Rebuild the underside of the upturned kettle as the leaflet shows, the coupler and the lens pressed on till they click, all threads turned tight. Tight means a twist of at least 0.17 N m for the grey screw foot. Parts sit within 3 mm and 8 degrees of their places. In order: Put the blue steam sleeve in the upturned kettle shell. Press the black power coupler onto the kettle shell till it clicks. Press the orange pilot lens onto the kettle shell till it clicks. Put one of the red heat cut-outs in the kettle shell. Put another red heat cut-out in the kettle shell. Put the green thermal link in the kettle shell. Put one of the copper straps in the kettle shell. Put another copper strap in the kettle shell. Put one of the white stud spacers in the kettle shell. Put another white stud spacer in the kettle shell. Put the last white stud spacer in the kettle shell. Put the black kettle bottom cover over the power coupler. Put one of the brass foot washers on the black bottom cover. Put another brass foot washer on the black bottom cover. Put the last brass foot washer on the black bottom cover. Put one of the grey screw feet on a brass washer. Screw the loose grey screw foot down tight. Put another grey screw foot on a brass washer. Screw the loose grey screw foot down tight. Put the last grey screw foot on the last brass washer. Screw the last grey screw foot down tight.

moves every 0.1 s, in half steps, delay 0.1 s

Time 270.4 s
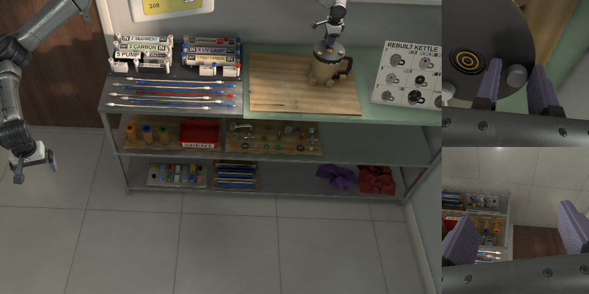C554 R361782426500600500403500474094e335729503 L639820642499600500499500600033e569734653

L500500500500450500500
L500500500500404500500
L500500500500378500500
L500500500500374500500
L500500500501374498500
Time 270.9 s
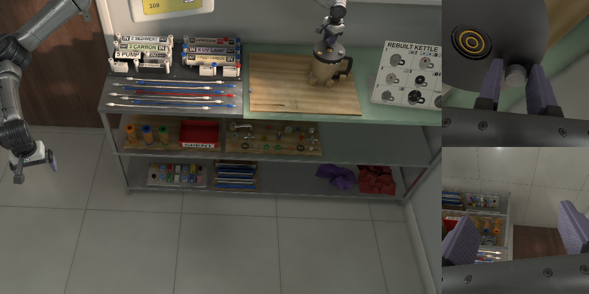C554 R361782426500600500403500474094e335729503 L639820642499600500446500584030e567736652

L499500502502374501500
L500500500500374500500
L501500498500374500500e487530487
L498502499500374500500
L498502499500374500500
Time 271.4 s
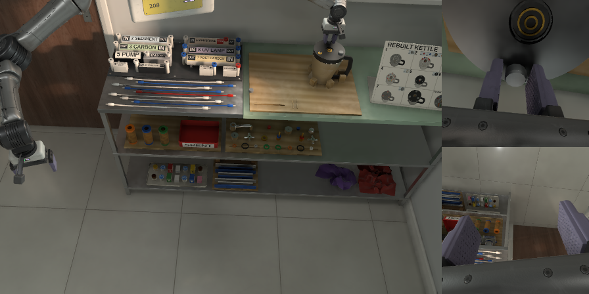C554 R361782426500600500403500474094e335729503 L639820642500600500403500477030e563744649

L500500500502374501500
L500500500502374501500
L500500500500374500500
L500500500500374500500
L500500500500374500500
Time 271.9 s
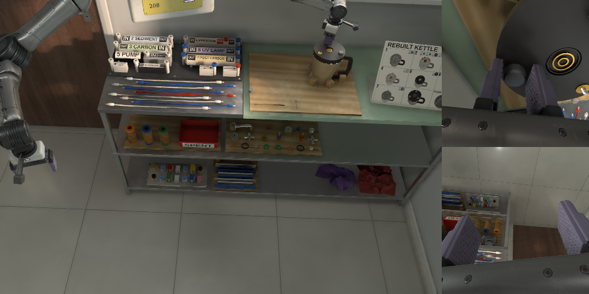C554 R361782426500600500403500474094e335729503 L639820642500600500468500405030e561750646

L500500500500374500500
L500500500502374501500
L500500500502374501500
L503500499501374498500
L500502500501378498500
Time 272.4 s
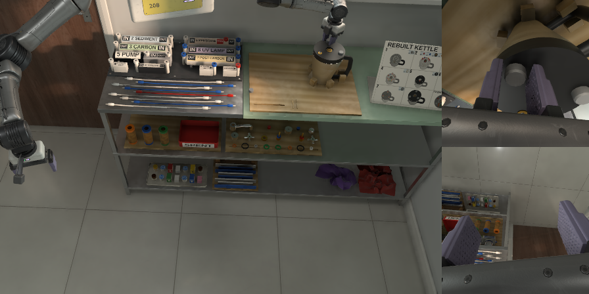C554 R361782426500600500403500474094e335729503 L639820642500600500579500438030e559759638

L498502499500398500500
L500500500500424500483
L500500500500456500500
L500500500
hold
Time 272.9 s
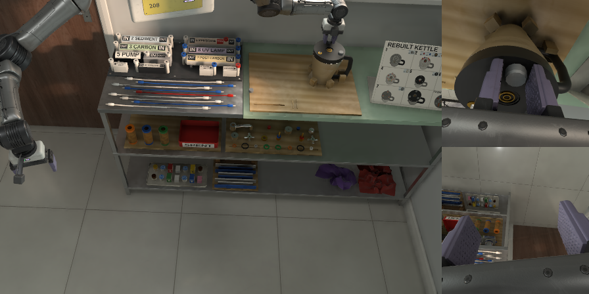C554 R361782426500600500403500474094e335729503 L639820642500600500600500503028e559763632

hold
hold
hold
hold
L500500500500550500500
L500500500500600500500
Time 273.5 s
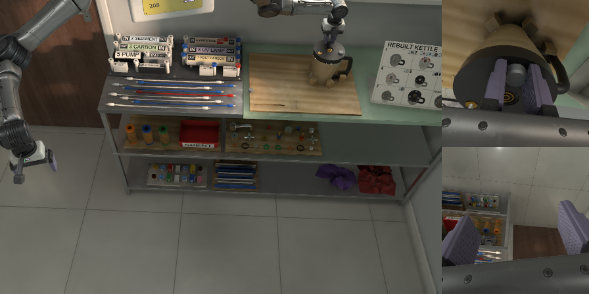C554 R361782426500600500403500474094e335729503 L639820642500600500600500500023e559763633

L499502502500624500500
L500502500500624500500
L500502500500624500500
L500504500500626500500
L500504500500626500500
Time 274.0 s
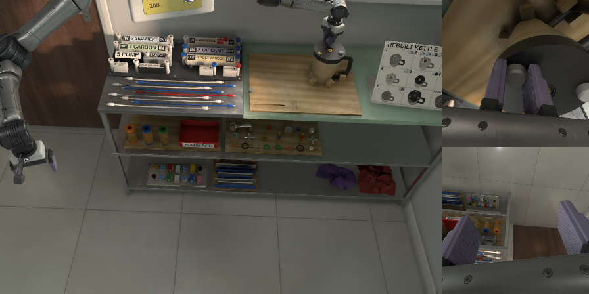C554 R361782426500600500403500474094e335729503 L639820643499600500547500412023e560756641

L500504500500624500500
L498504499500624500500
L500504500500626500500
L500504500500626500500
L500504500500626500500
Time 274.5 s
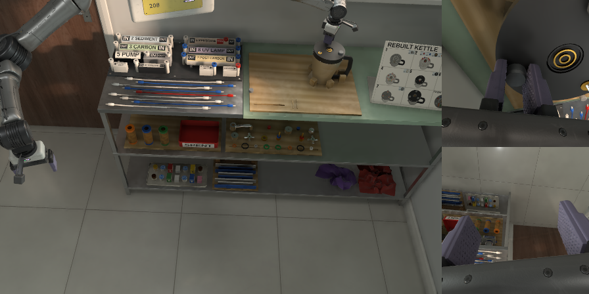C554 R361782426500600500403500474094e335729503 L639820643500600500441500419023e562748647

L499504497500626500500
L501504498500620500500
L501504498499596502500
L499504497500570500500
L498504499500554500500
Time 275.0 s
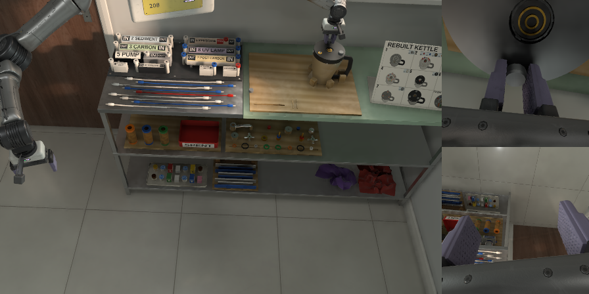C554 R361782426500600500403500474094e335729503 L640820643500600500400500504023e565741650

L498504499499552502500
L498504499499552502500
L499504497500552500500
L499504497500550500500
L498504499500548500500
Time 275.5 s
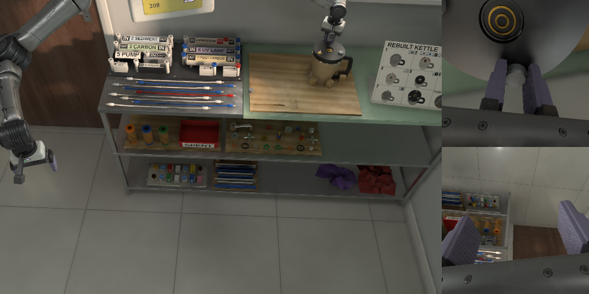C554 R361782426500600500403500474094e335729503 L640820643500600500414500552023e566739651

L498504499500532500500
hold
hold
L498504499500514500500
L498504499500524500500
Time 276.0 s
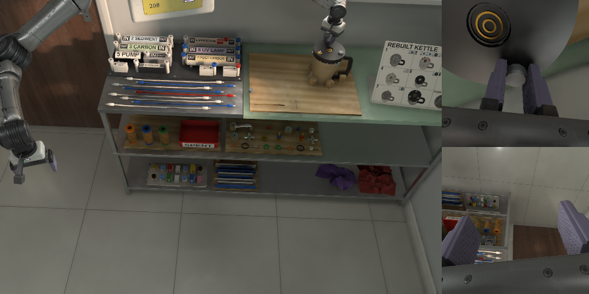C554 R361782426500600500403500474094e335729503 L640820643500600500422500563023e567738652

L498504499500520500500
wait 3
L498502499
hold
L498502499500502500510
L498502499500502500508
hold
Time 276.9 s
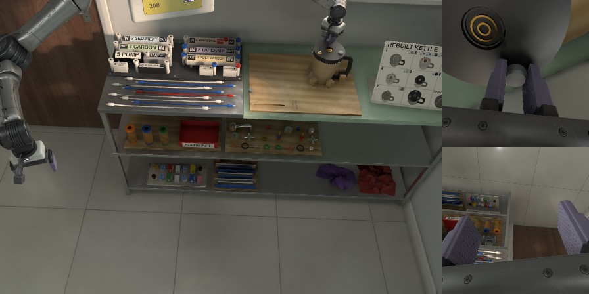C554 R361782426500600500403500474094e335729503 L640820643500600500429500570023e567737652

hold
hold
hold
hold
hold
L497480498500498500500
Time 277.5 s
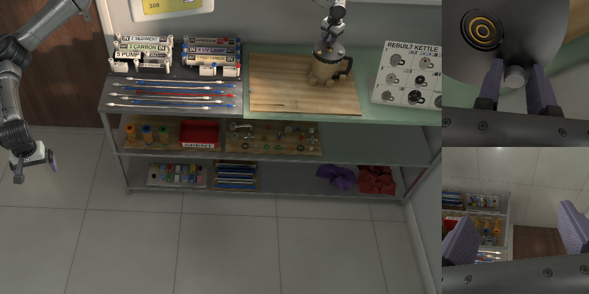C554 R361782426500600500403500474094e335729503 L639820643500600500430500571031e567738652

L487462494500494500500e475496520
L459464483499484502500e441524521
L433480471499474502500e418548516
L446494477500478500500e446522517
L478498490e492480519
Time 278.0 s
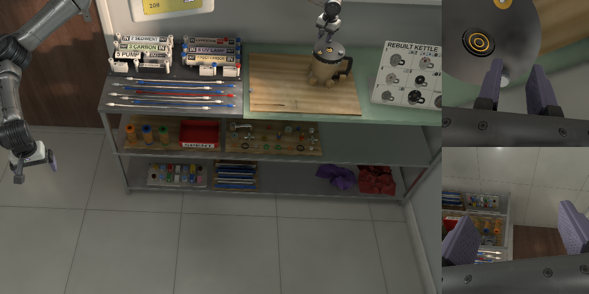C554 R360782426500600500403500474094e335729503 L630814638500600500421500562031e556741656

Le521452519
Le530446517
L477502492499490502503
L438500474500474500500
L405502459500464500500
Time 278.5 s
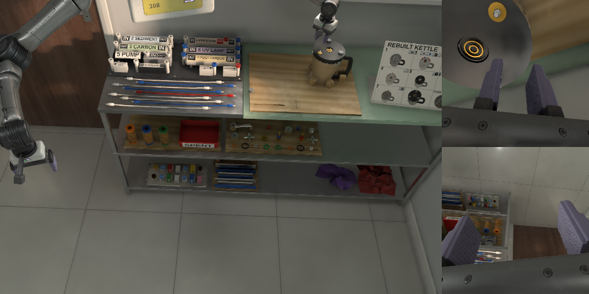C554 R361782426500600500403500474094e335729503 L626814637500600500417500556031e557733661

L395502453500460500500e419518521
L399502453499458502500e416524515
L399502453499458502500e416528508
L398510455500456500500
L401522454500454500500
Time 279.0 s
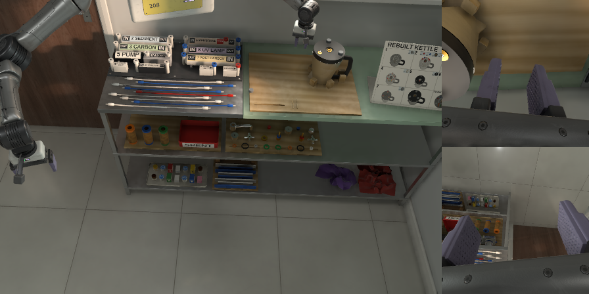C554 R361782426500600500403500474094e335729503 L600814625500600500403500523034e537737666

L404540457499454502500
L414556460499456502500
L419568464500456500500e419562456
L425576465500456500500e420562448
L426578466500456500500e421558441
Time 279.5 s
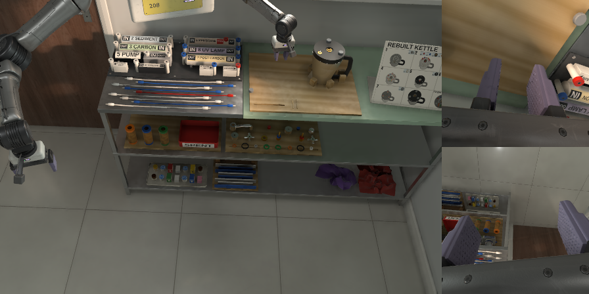C554 R361782426500600500403500474094e335729503 L577827615500600500402500482034e516750660

L430580469500456500500
L428580467500456500500
L427580469500458500500
L430576469500458500500
L433574471500460500500e459520457
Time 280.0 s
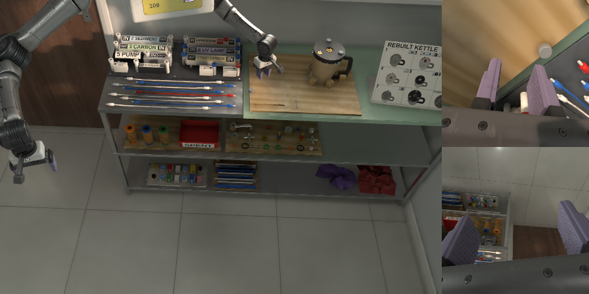C554 R361782426500600500403500474094e335729503 L558848607500600500416500446034e496763644

L444562476500466500500e486508481
L459544485500476500500e495504492
L478524490500486500500e494504491
L490510493
L498502499500498500500
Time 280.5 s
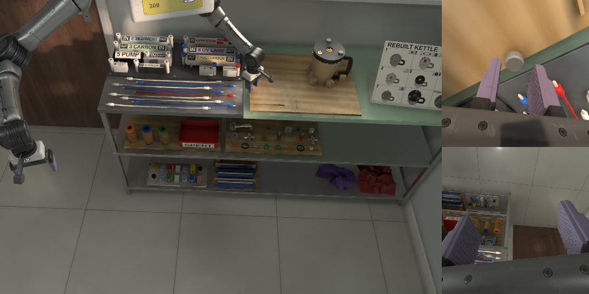C554 R361782426500600500403500474094e335729503 L547860602500600500430500428034e490766637

hold
hold
L502508501500496500500e506502502
L501518503500492500500e513504502
L501522503500492500500e518504502
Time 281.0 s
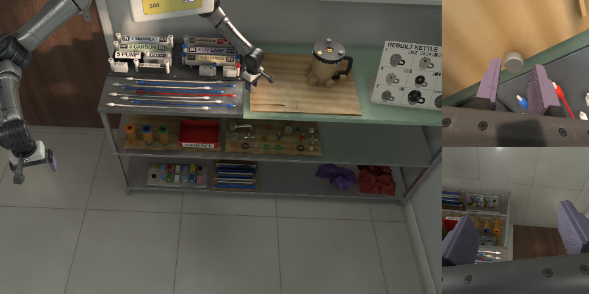C554 R361782426500600500403500474094e335729503 L547861602500600500432500427034e491766637

L502522501e519504503
L502520501500498500500e516506501
L502516501
L499508502
hold
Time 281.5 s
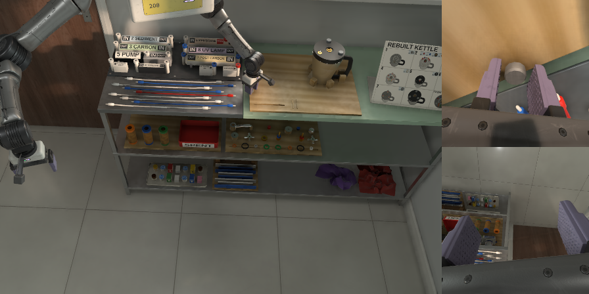C554 R361782426500600500403500474094e335729503 L547866603500600500434500425034e494767637

L500500500
L500500500500500500486
hold
hold
hold
hold
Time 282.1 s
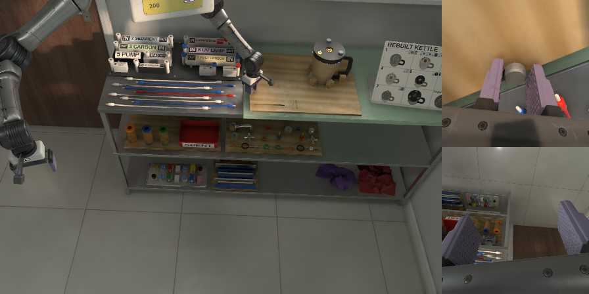C554 R361782426500600500403500474094e335729503 L547866603500600500434500425025e494768637

hold
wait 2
L502480501500498500500
L506456502500494500500
L518436505500478500500
L532428506500460500500
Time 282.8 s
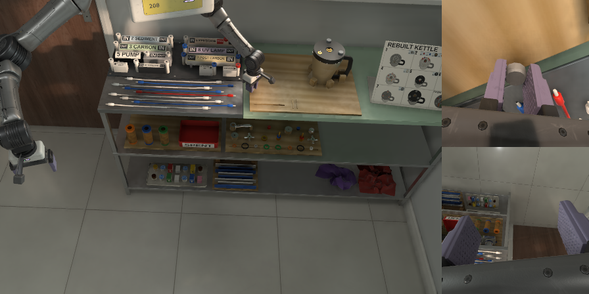C554 R361782426500600500403500474094e335729503 L548862603500600500436500423023e493766638

L549432513500436500500e501496506
L563442517500420500500e510508495
L572448518500412500500
L568450516500410500500
L568452516500410500500
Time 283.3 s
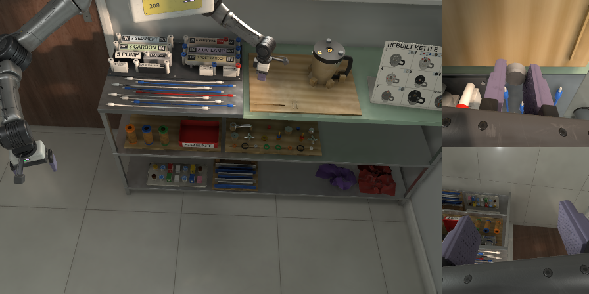C554 R361782426500600500403500474094e335729503 L562844606500600500496500400023e493768635

L569452519500412500500
L570452517500412500500
L570450517502412501500
L570450517502412501500
L569450519503410499500
